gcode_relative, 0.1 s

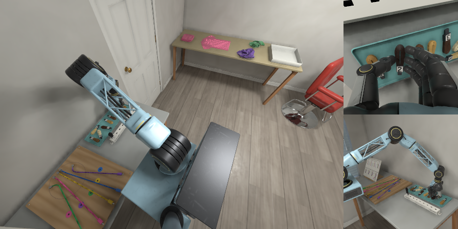R 772 -214 33, 1 25 -97, 13 96 25, 20, tips 0 -25 175, 30 18 178, 0 19 178, -30 19 178. Base. Camera -25 141 969, 28 -50 -82, -87 -49 0

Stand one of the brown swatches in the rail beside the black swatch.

G91 G1 X-7.5 Y7.3 Z3.9 A4.3 B0.6 C-4.2 S5.5
